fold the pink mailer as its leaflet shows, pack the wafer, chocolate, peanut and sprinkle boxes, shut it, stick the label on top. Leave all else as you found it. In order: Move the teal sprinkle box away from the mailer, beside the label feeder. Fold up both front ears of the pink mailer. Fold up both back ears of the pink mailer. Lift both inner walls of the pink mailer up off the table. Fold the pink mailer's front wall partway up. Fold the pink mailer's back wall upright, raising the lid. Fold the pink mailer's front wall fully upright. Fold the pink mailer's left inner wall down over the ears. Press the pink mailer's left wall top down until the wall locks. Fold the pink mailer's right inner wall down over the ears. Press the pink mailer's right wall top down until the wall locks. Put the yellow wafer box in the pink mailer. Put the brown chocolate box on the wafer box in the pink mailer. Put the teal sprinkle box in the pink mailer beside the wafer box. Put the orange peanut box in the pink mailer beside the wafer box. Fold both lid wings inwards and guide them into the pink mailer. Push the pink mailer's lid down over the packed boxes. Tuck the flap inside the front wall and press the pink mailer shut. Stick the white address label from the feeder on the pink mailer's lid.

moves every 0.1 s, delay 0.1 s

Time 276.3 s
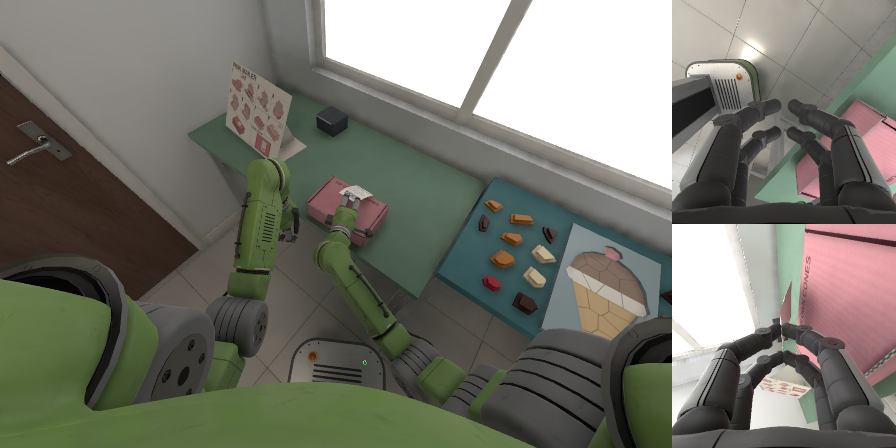C558 R511651370522529593483595475000t518492646i518504647m482503645r482495645e545641251 L463657344502600499514500599006t518511646i518489646m482489646r482511646e456614270 E506558

L523496545502510497500
L523496545502510497500
L522496545502510496500
L521496546502510496500
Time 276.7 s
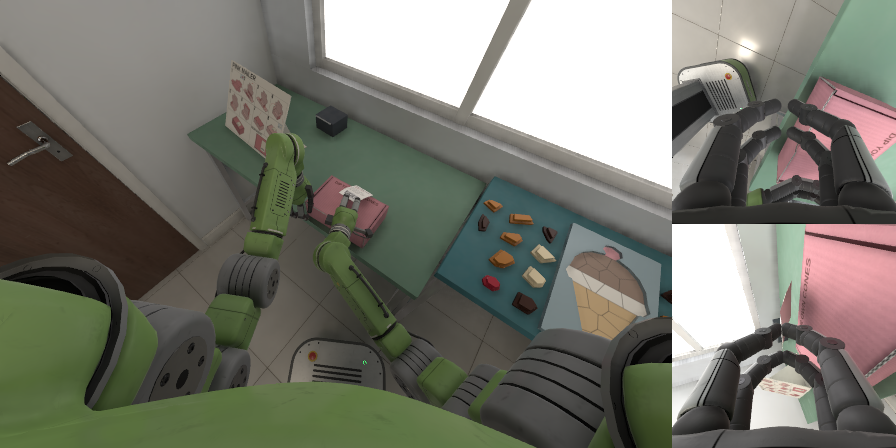C558 R510651369522529593482595475000t518492646i518504647m482503645r482495645e544641251 L472656364506600499528499596006t518511646i518489646m482489646r482511646e458610290 E506558

L522496546502510496500
L523496544502511496500
L525496539502510496500
L528495532503509496500
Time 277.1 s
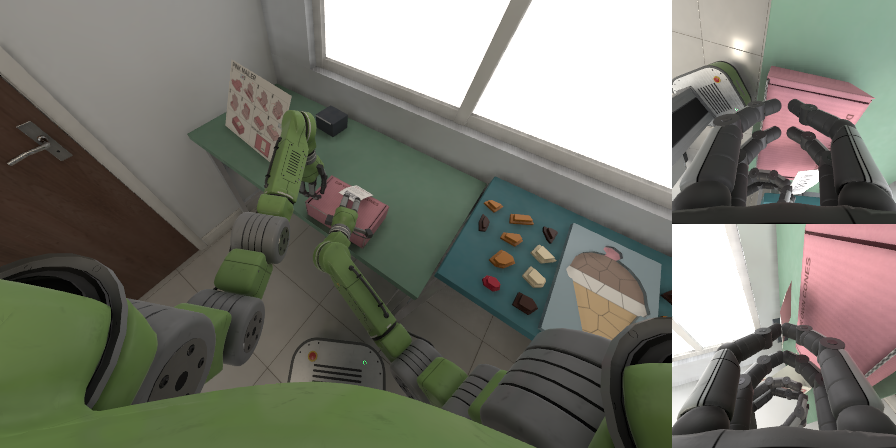C558 R511651369522529593482595475000t518492646i518504647m482503646r482495645e544641250 L481655384511599498543497590006t518511646i518489646m482489646r482511646e462601309 E506558

L532493520503507497500
L536492508502506498500
L541491496502504498500
L544490487502502498500
